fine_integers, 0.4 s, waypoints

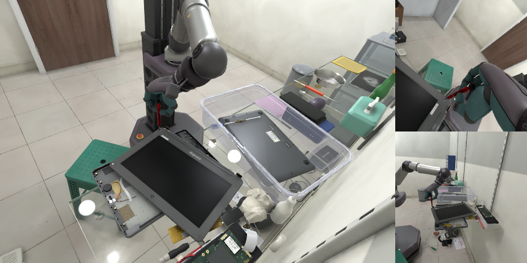R 469 -392 91, -6 -1 -100, -93 -36 6, 0, tips 18 35 106, 19 55 108, 7 45 63, -10 43 56, -22 42 51. Camera 878 -664 503, -48 53 -70, 65 75 12
46877,-39155,9087,25543,-17581,-668,49,1831,3473,10637,1865,5518,10772,670,4526,6286,-1046,4260,5615,-2211,4217,5132

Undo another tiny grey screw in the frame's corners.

47294,-39131,9303,25548,-17579,-677,0,1861,3931,10439,1906,4967,10486,670,4537,6292,-1060,4257,5595,-2167,4216,5136
